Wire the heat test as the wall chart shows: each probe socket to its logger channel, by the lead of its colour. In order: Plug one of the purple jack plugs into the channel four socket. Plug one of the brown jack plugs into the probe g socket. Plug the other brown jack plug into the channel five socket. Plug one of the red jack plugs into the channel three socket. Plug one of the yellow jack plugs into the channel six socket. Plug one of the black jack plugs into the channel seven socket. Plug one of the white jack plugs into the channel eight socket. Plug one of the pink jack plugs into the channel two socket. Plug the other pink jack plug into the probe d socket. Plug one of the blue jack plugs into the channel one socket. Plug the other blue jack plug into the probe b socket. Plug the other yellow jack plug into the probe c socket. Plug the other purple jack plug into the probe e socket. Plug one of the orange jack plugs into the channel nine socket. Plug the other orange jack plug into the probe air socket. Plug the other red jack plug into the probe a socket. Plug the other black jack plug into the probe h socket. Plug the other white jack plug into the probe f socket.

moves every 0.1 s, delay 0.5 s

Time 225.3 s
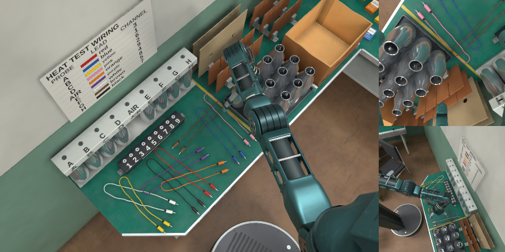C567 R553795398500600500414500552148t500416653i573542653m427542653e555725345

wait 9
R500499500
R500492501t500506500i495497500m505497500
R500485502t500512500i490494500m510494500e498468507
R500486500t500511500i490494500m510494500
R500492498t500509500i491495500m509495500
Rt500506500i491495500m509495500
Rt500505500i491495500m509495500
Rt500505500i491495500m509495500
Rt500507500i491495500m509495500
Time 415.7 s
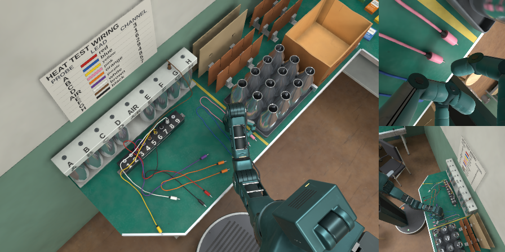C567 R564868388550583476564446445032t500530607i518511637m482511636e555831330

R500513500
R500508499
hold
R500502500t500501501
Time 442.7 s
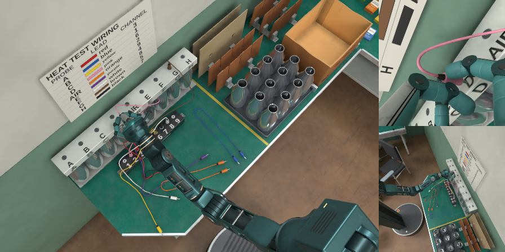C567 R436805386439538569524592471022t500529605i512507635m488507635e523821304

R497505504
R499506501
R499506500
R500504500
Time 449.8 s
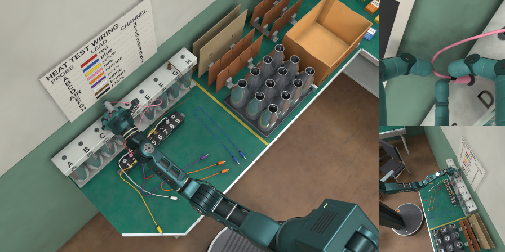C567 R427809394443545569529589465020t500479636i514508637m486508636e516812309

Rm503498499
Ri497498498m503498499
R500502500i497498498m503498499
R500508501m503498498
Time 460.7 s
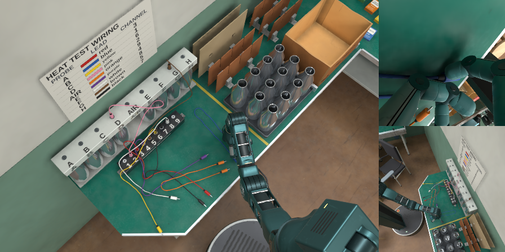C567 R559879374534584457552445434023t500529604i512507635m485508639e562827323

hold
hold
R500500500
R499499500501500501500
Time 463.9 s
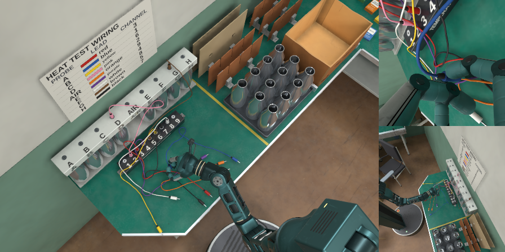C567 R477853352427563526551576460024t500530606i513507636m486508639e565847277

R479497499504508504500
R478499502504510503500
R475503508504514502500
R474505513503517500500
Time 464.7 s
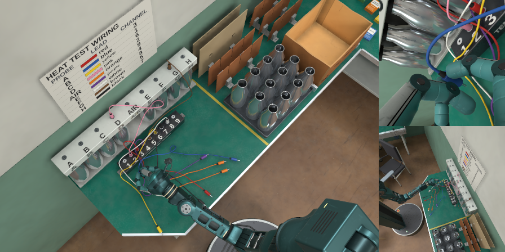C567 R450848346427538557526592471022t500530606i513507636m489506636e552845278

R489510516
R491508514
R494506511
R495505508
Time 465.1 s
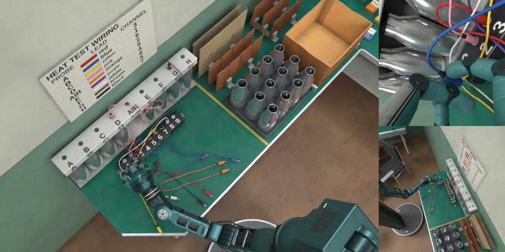C567 R440852354444538574520592467022t500530606i513507636m489506636e535838282

R496505506
R498503505
hold
hold
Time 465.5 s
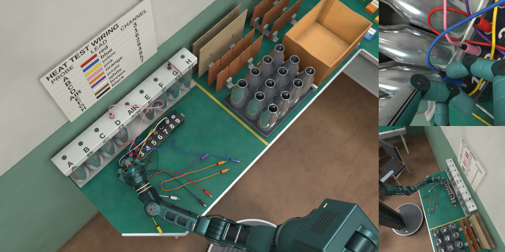C567 R436856361448540575519592465022t500530606i513508636m489506636e528833287

hold
hold
hold
hold
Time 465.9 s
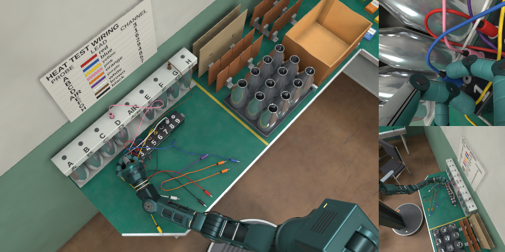C567 R435857364448540575519592465022t500530606i513508636m489506636e526831288

R500500499
R502500498 B503500500
R504500496 B506500499
R506501495 B508500500
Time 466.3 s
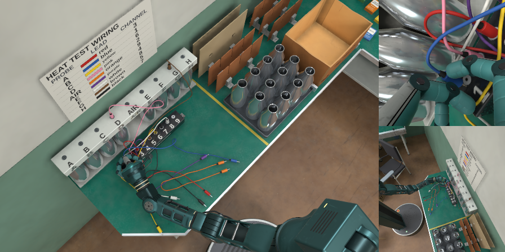C567 R435857364448540575519591465022t500530606i513508636m489506636e526831288

R507501494 B510500501
R508500491 B512500501
R508499489 B513500502
R509500489500499500500 B514500502
R511500490 B515500501
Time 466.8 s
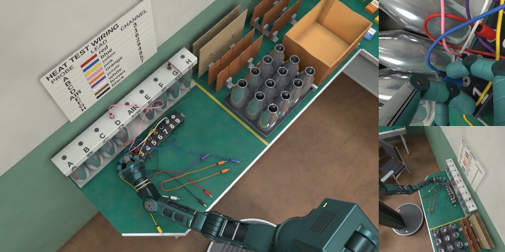C567 R435857364448540576519591464022t500530606i513508636m489506636e527833288

R512500491 B515500501
R511500491 B514500501
R510500491 B514500501
R509500492 B513500501
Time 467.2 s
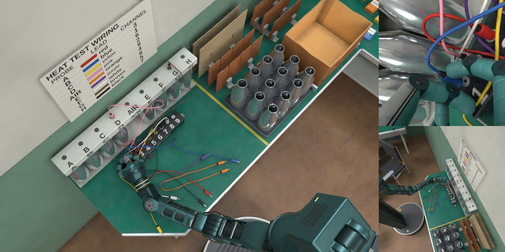C567 R435857364448540576519591464022t500530606i513508636m489506636e528837288

R508500493 B511500501
R507500494 B508500500
R506499496 B506500500
R504499498 B504500499
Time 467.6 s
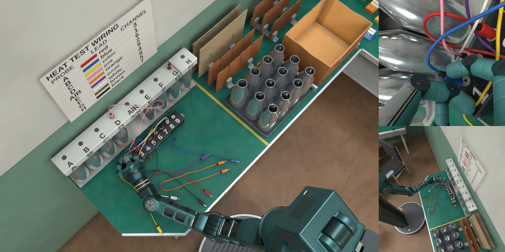C567 R435857364448540576519591464022t500530606i513508636m489506636e528841289

hold
hold
R501500501
hold
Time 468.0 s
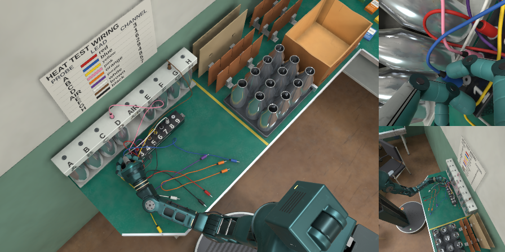C567 R435857364448540576519591464022t500530606i513508636m489506636e529842289

hold
hold
hold
R499499499
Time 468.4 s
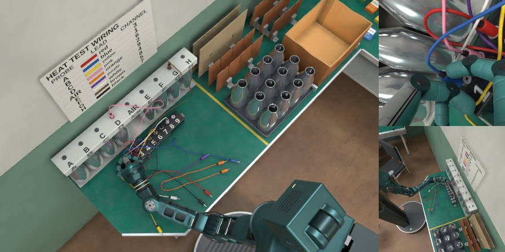C567 R434857364448540576519591464022t500530606i513508636m489506636e529843289

hold
hold
R499500500502501499500
R499500500505502498500
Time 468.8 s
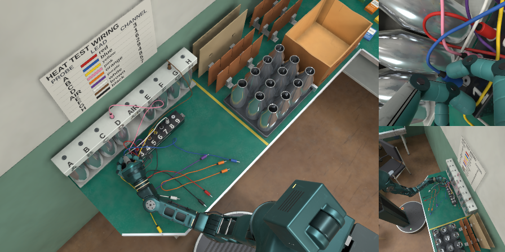C567 R435858364449540576519591464022t500530606i513508636m489506636e529843289

R498500500506503497500
R498499500506503497500
R498499500506503497500
R498499499507503498500
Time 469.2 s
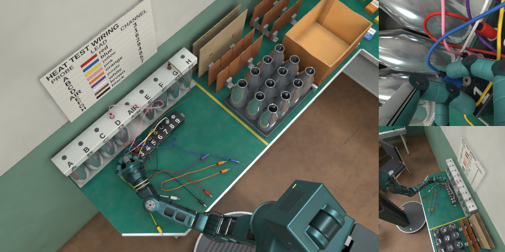C567 R435857364449540576519592465022t500530606i513508636m489506636e528842289

R498499499507503498500
R498500500506502497500
R497502501504501498500
R498504502502501499500
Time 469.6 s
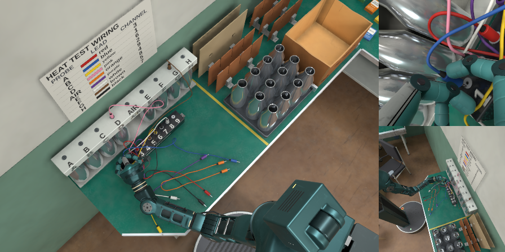C567 R434857364454535581522594472022t500530606i513508636m489506636e525841290

hold
hold
R500500500
hold
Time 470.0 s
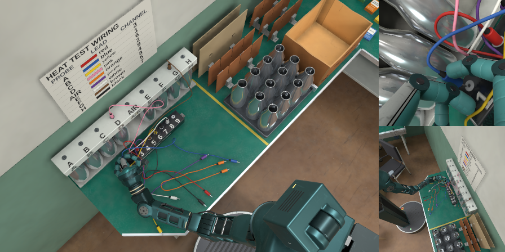C567 R433857364458528586524595480022t500530606i513508636m489506636e522840290

hold
R500503500
R500505500
R501506499
R502506497
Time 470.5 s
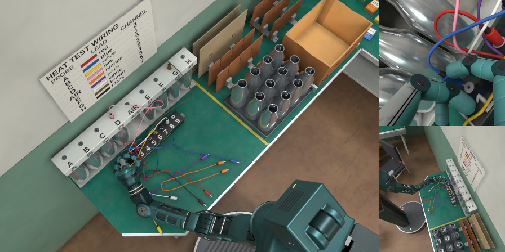C567 R433858365459528587525595481022t500530606i513508636m489506636e521839290

R502506496
R501507497
R500509498
R500510499
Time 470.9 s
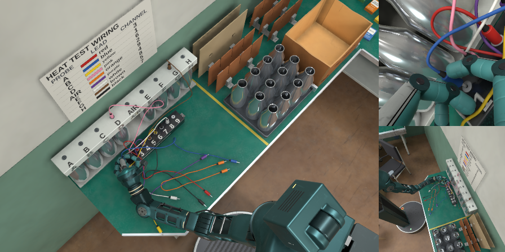C567 R433859365459528587525595481022t500530606i513508636m489506636e520839291

hold
hold
hold
R501503499t500476521i497498500m500500501
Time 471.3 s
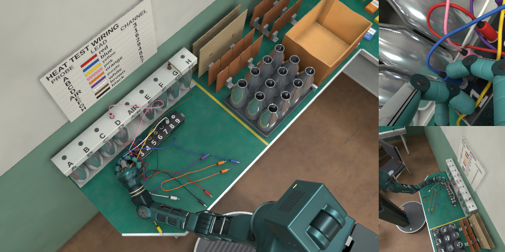C567 R433861364459527587524595482022t500530606i513508636m489506636e520839290

R501501499498500499500t500454530i502501501m494503501
R502499499493500500500t500458524i505503500m491505500
R502497499488500501500i506504499m491505499
R502495500486500502500t500480507
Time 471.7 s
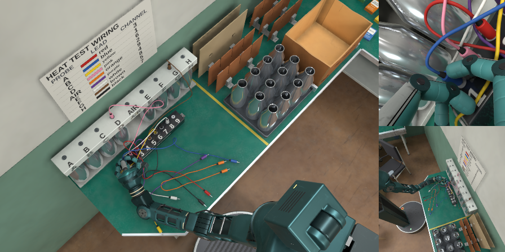C567 R433861364459527587524595482022t500530606i513508636m489506636e519838290

R502495500486500502500t500484505i502501500m499501500
R502492498491500502500t500486504
R502490497t500490503m502499500
R500492499t500497501
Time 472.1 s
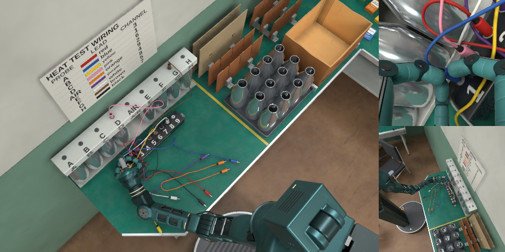C567 R434860363459535584524593472018t500488633i517510636m482510636e523840289

R498493503t500505499
R497496506t500508498i499500500
R497499506
R498500504
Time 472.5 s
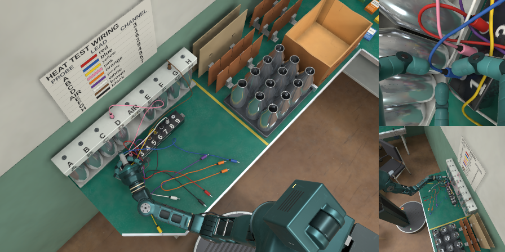C567 R435858362458545578521589460032t500471638i519511636m481511636e526842288

hold
hold
hold
Ri498499501m502499501
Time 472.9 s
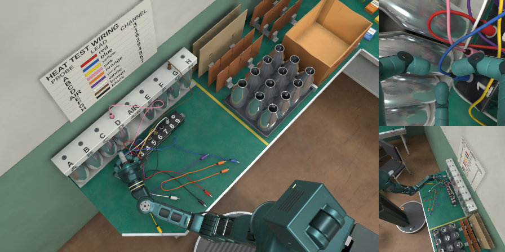C567 R434856364458545578521589460027t500477636i519511636m482511636e524841289

hold
Ri497499501m503499501
Ri497498500m503498500
Ri497498499m503498499
Ri496498499m504498499
Ri496498499m504498499
Ri496498499m504498499
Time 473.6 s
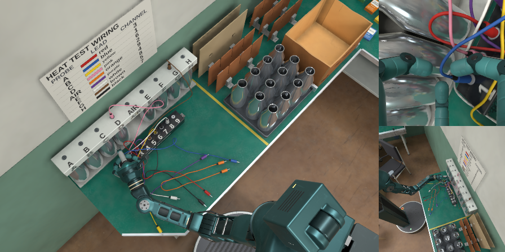C567 R434856364458545578521589460024t500479636i517510637m483510637e524841290

Ri496498498m504498498
Ri496498498m504498498
Ri496498498m504498498
Rm503498498
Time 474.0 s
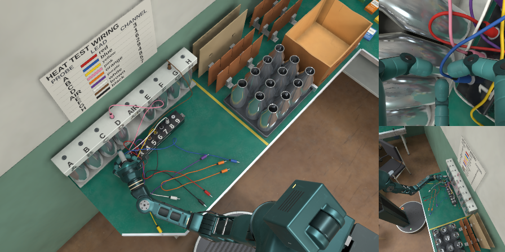C567 R434856364458545578521589460018t500479636i513508637m487508636e524841290

Ri496498498m503498498
R500500500m503498498
R500505500
R500512501i496498498
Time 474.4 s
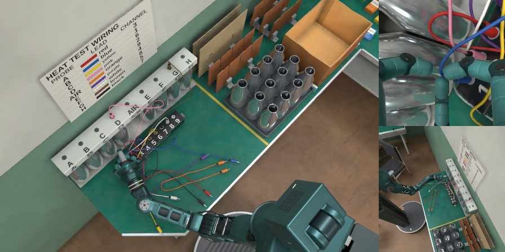C567 R434856364458545578521589460012t500479636i509505635m491505635e524841290

R500516500m504498498
R500519500
R500520500
R499517502m503498499
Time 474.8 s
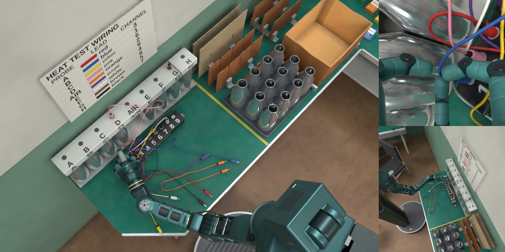C567 R434856364458545578521589460010t500479636i508505635m492505634e524841290

R500518501i498499499m503498500
R500517500
R500513500
R500507500
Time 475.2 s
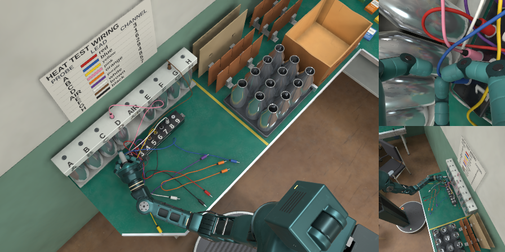C567 R434859364457544579520590461009t500479636i507504634m493504633e523840290

R500505500
hold
hold
hold
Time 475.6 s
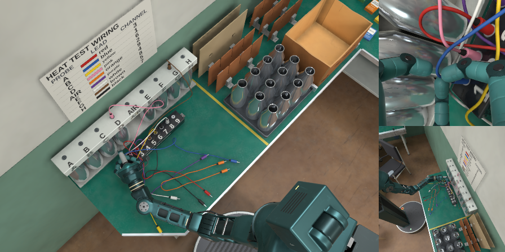C567 R434859364457544579520590461009t500479636i507504633m493504633e523840290

R500504500t500502501i510506503m490506503
R501501499t500500501i514508502m486508503
R505499492i515509502m484509503
R509491484t500499500i506504501m493504501
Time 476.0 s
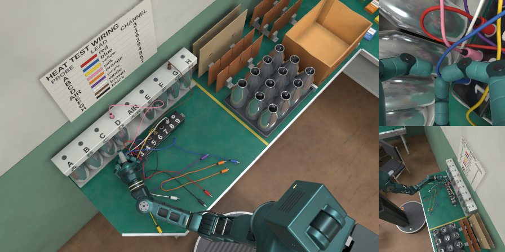C567 R434859364457545579521589460010t500479636i508504634m492504634e523840290

R513483476i500500501m499500500
R514474473i497498500m503498500
R514470475
R512470479
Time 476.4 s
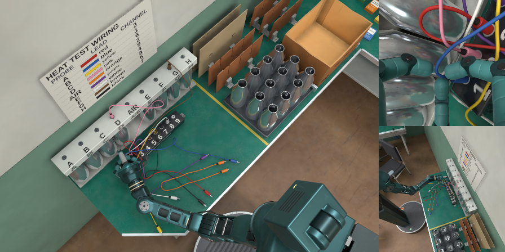C567 R434859364458546578522589460023t500479637i517510636m483510636e525841289

R509476484
R506483489
R503491495
hold
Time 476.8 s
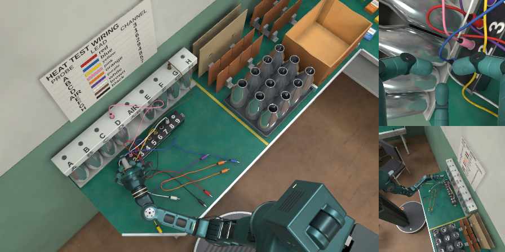C567 R440850353457545578521589460028t500478637i519511637m480511637e532844284

hold
hold
hold
R500498500
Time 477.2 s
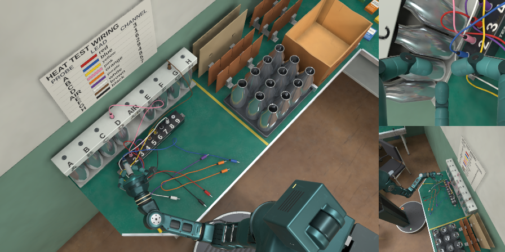C567 R443840347457545578522589460026t500478637i519511637m482511637e535845282

R500491500e500491500
R500483500e500482500
R500477500e499478500
R500476499e499479500
R500477500e499479500
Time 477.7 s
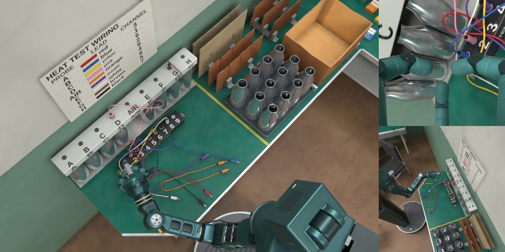C567 R443840347458545578522589460026t500478637i519511637m482511637e535845282

R500482500e500479500
R500489500e501483500
R500497500
hold
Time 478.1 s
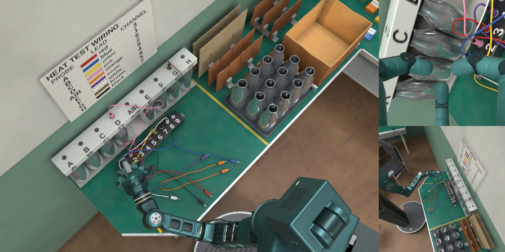C567 R443831347458545578521589460026t500478637i519511637m482511637e534837282

hold
hold
hold
R508499504502498500500
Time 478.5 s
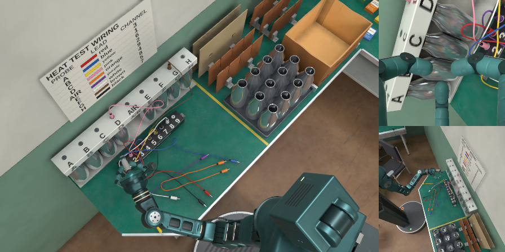C567 R443825347458545578521589460026t500478637i519511637m482511637e535830282

R517500509504495499500
R528508515505492498500
R537517519505489498500
R539522519503488496500
R537522516501488495500
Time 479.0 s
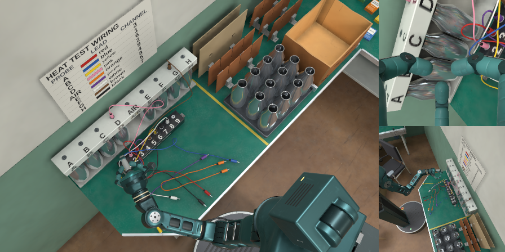C567 R443825347457545578522589461026t500478637i519511637m482511637e536830282

R529517511500491496500
R521513507500494497500
R517511507499495496500
R516510507499496497500
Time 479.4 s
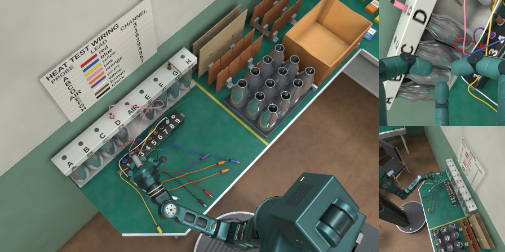C567 R457830354448542575530591470026t500478637i518511637m482511637e554833279

R514505506500497499500
R511504504500497498500
R510507503499498497500
R510508503498498497500
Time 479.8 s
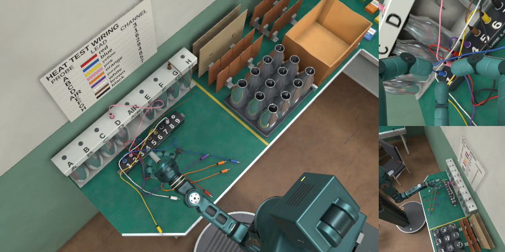C567 R468838358442545568539589474026t500478637i518511637m482511637e561833274

R509506504498498498500
R509505504498498498500
R510506503499498498500
R518509506498496496500
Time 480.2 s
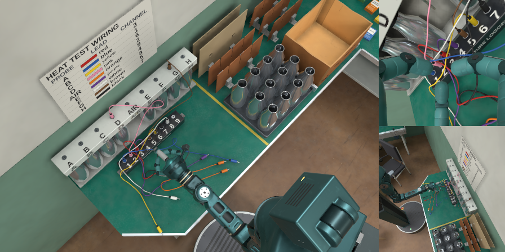C567 R474841360440547564543587476026t500478637i518511637m482511637e563833272

R528514509497493493500
R534518510496492490500
R536519509494493488500
R535518508493493486500
